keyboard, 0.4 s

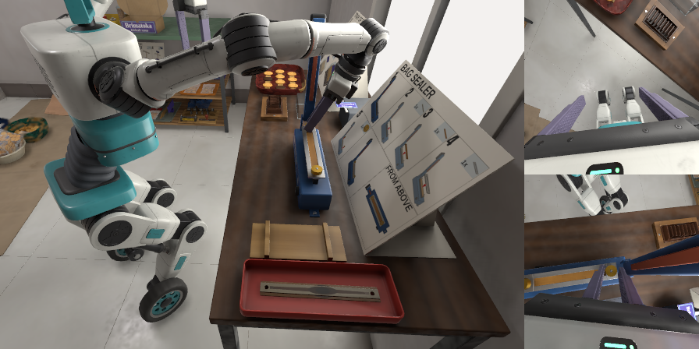R 143 405 683, -38 92 12, 32 1 95, 32. L -223 294 978, 0 100 0, 67 0 -74, 128. Base. Camera 504, 1 66 75, 100 -1 0

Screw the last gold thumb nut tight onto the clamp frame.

R> q2 x17
